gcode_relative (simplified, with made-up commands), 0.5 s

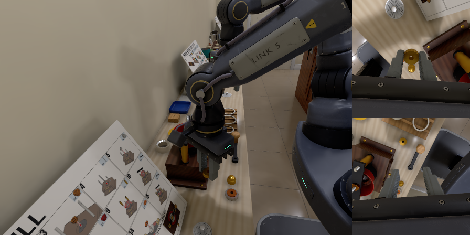R 401 -91 1032, 0 0 -100, -89 -46 0, 42. L 440 176 925, 0 0 -100, 77 -63 0, 26. Base. Camera 394 531 1285, 26 -83 -50, -96 -25 -9

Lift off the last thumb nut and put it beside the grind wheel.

T1 G91 G1 X0.0 Y0.4 Z0.0
T2 G91 G1 X-6.4 Y6.6 Z-76.0 A-0.1 B0.1 C-41.7 S16.7
